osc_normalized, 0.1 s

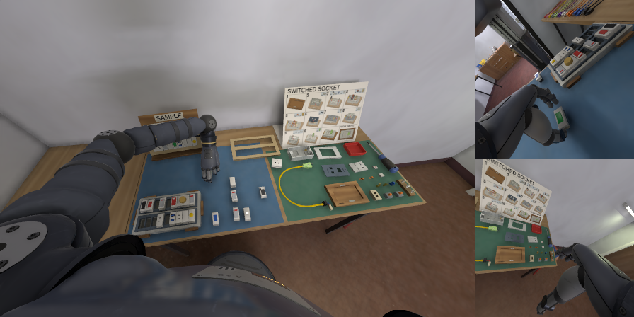R 360 -471 351, 0 0 -100, 97 -25 0, 96, tips 15 -12 123, 21 106 124, 4 106 125, -13 107 122, -28 104 102. L 464 229 42, 0 0 -100, 96 27 0, 53, tips 15 -13 125, 24 -81 126, 6 -81 126, -10 -40 66, -21 -39 59. Base. Camera 123 16 656, 59 14 -80, 23 -97 0

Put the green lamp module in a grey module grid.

[0.000, 0.000, 0.000, 0.000, 0.000, 0.000, -1.00, 0.000, 0.000, 0.000, 0.000, 0.000, 0.000, 0.000, 0.000, 0.000, 0.000, 0.000, 0.000, 0.000, 0.000, 0.000, 0.003, 0.001, -0.008, 0.000, 0.000, 0.000, -0.12, 0.000, 0.000, 0.000, 0.000, 0.000, 0.000, 0.000, 0.000, 0.000, 0.000, 0.000, 0.000, 0.000, 0.000, 0.000, 0.000, 0.000, 0.000]
